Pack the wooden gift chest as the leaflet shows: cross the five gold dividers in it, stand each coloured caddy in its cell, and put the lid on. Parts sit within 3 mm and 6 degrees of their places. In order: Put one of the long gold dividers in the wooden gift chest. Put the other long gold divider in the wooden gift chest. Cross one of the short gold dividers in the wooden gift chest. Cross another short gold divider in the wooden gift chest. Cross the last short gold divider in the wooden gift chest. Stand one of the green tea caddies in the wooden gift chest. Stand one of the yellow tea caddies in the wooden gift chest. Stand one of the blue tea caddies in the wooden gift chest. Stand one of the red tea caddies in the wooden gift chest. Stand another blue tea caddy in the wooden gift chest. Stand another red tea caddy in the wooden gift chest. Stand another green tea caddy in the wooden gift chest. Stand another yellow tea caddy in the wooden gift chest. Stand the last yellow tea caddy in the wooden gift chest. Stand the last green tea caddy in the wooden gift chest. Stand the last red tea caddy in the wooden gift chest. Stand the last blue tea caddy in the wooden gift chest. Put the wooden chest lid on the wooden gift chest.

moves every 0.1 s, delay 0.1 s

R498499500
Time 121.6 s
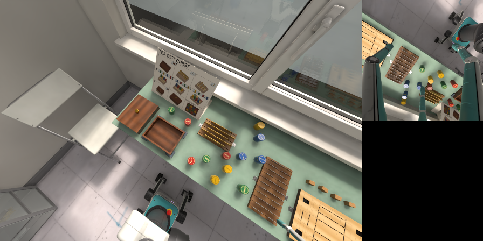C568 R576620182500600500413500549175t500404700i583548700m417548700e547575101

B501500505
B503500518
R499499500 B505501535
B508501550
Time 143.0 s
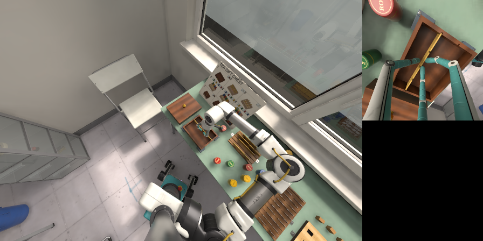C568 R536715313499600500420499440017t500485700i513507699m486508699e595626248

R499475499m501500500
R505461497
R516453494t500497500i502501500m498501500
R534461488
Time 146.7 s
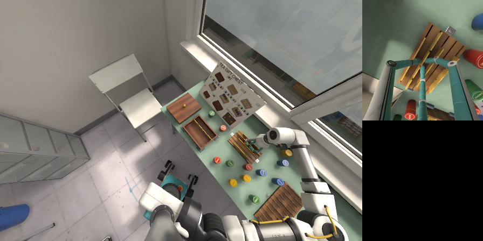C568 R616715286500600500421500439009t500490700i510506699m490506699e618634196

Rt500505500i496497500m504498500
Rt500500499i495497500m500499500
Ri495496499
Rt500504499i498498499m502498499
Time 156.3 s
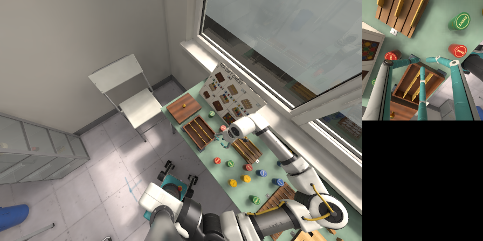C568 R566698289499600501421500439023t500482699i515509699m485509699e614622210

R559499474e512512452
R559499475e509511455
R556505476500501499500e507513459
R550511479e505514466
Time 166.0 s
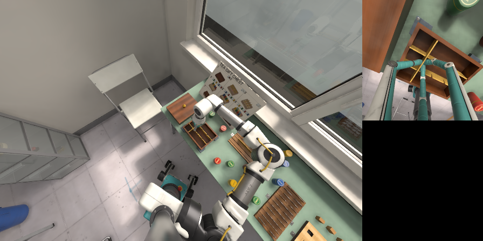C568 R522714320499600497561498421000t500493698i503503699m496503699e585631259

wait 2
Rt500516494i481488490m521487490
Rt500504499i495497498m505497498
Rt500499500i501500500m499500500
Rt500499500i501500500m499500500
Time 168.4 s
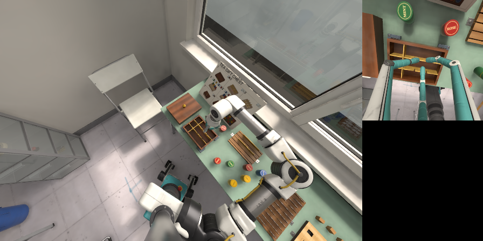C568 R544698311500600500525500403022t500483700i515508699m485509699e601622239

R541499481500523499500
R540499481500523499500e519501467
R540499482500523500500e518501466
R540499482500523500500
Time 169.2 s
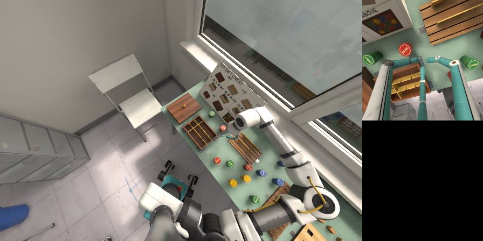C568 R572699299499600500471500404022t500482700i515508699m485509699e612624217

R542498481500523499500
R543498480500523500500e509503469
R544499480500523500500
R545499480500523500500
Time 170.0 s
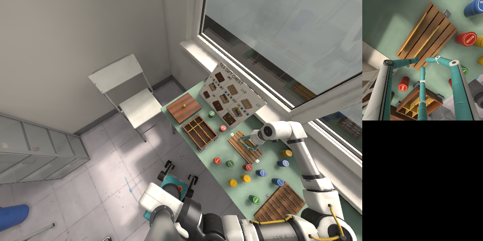C568 R603700286500600501426500433022t500482700i515508699m485509699e617628196

R517522492
R506516497
hold
hold
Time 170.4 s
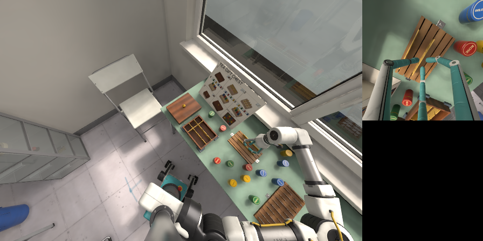C568 R609706283499600500420499439022t500482700i515508699m485509699e618631194

hold
R498507499
R497515499
R497521499e501506500
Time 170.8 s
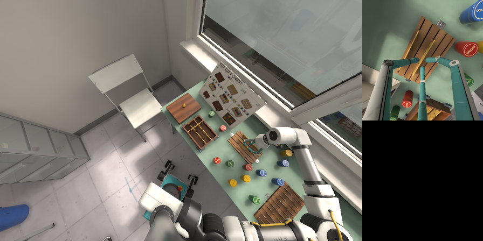C568 R609708283500600500420500439022t500482700i515508699m485509699e618632194

R498520500
R499513500
hold
hold
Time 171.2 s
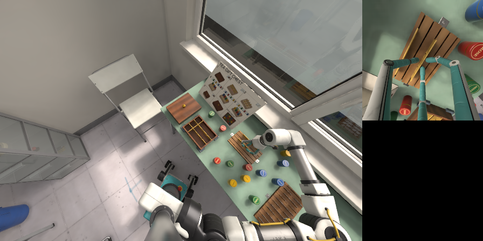C568 R609714283500600499420499439022t500482700i515508699m485509699e618633195

Rt500503500i499499500m502499500
Rt500505500i497498500m504497500
Rt500505500
Rt500505500i497498500m504498500
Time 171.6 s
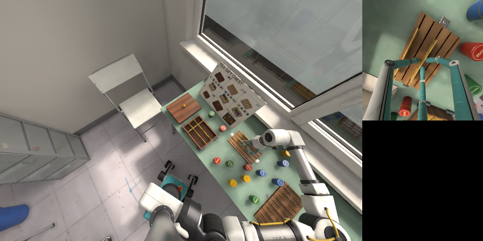C568 R609714283500600500420500439015t500486700i513507699m488507699e618633195

Rt500505500i497498500m504498500
Rt500505500i497498500m504498500
Rt500505500i497498500m504497500
Rt500500499i496498501m500499500
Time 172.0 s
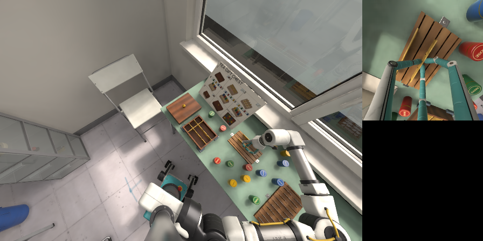C568 R609714283500600500420500439007t500492700i510505699m492505700e618633195

Rt500500499i496498500
Ri495497500
Ri498498499m503499499
Rt500511496i487492494m514492494
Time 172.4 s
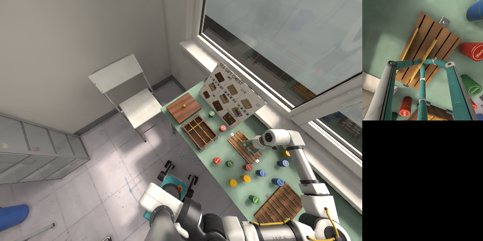C568 R609714283500600500420500439005t500491700i506504700m491505700e618633195

Rt500520492i476485487m525485488
Rt500526488i469481482m529482483
R498497500m528483484
R498489500m529483483
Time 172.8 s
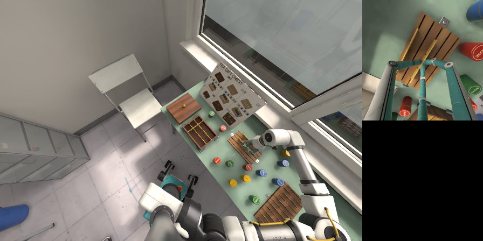C568 R609714283500600500420500439000t500493698i504503699m496503698e618633195

R498478500
R497463500501499499500
R494453501501497499500m528482484
R483456504500491500500
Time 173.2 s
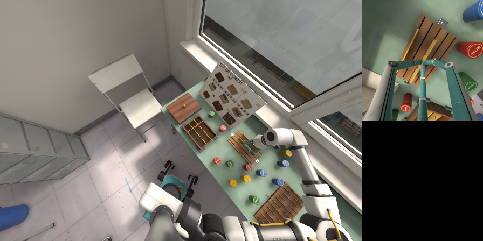C568 R609707283500600500421500439000t500493698i504503699m496504698e618630194

R472465509499484500500e496486513
R463480512499479500500e495487521
R460489514500477500500
R459496513500477500500
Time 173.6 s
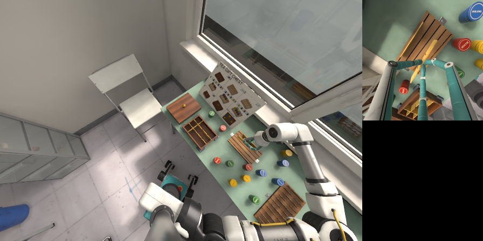C568 R600696286500600500433500426000t500493698i504503699m496503698e616625200

R460499513500477500500
R461499513500477500500
R461499513500477500500
R463499512500477501500
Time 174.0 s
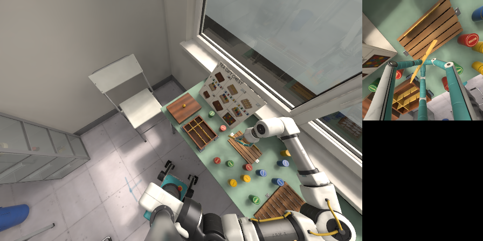C568 R587696291501600500456500410000t500493698i504503699m496503698e615624207

R463499512500477501500
R464499511500477501500
R464499511500477501500e492497523
R464498512501477501500
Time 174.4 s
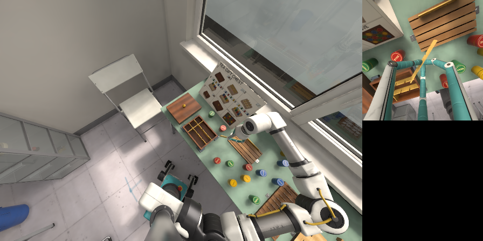C568 R575696295500600500481500402000t500493698i504503699m496503698e612623215

R464498512501477501500
R464499512501477501500
R464499512500477502500
R463499512500477502500
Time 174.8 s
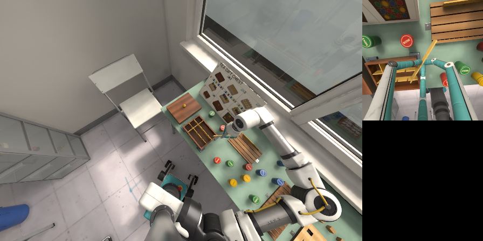C568 R563696299499600500509500400000t500493698i504503699m496503698e609623224

R462499513500477502500
R461499513500477501500
R460499513499477501500
R458499514499477501500e481498531
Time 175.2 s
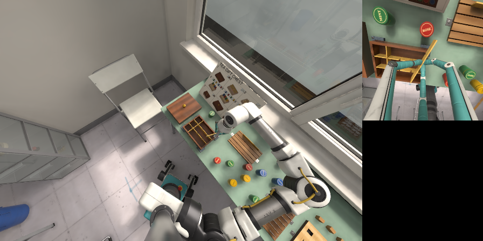C568 R551696304497600499535500406000t500493698i504503699m496503698e604623234

R456500515499478502500e479499532
R455504516500482502500e477502533
R455510515500486501500
R466517511500492501500
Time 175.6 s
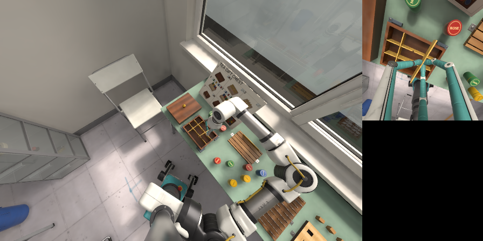C568 R536697309496600497557500418000t500493698i504503699m496503698e597623245

R479521506500496501500
R491517502
R497509500500500501500
hold
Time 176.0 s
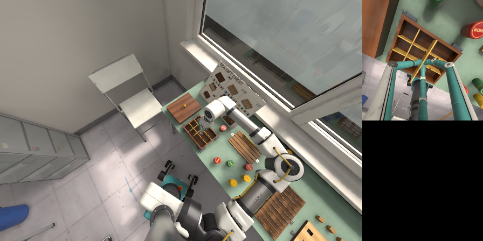C568 R530703311495600496561500421000t500493698i504503699m496503698e595626249

hold
hold
hold
R498500500500500498500
R498502500499500497500
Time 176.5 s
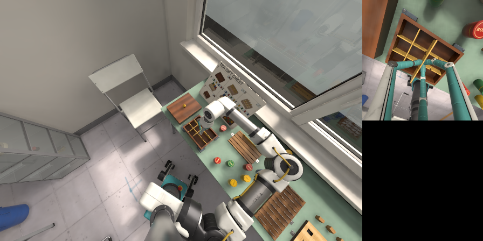C568 R530704311495600496561500421000t500493698i504503699m496503698e595626249

R498503500
R499503500
R500504500
R499505500
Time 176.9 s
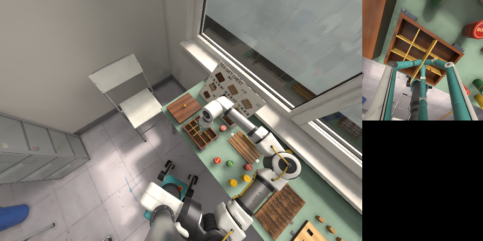C568 R530705311497600495561498421000t500493698i504503699m496503698e593626250

R499506500
R499505500499500501500
R500503500
R500501501
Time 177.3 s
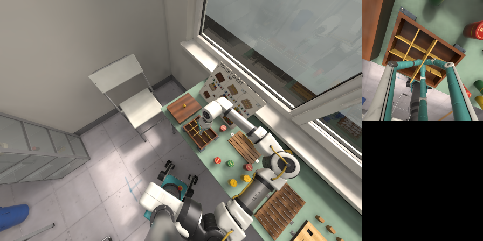C568 R530708311496600494561498421000t500493698i504503699m496503698e594628251

R500500501501500499500
R499501500502500498500
R498501499502500497500
R498502498502500496500
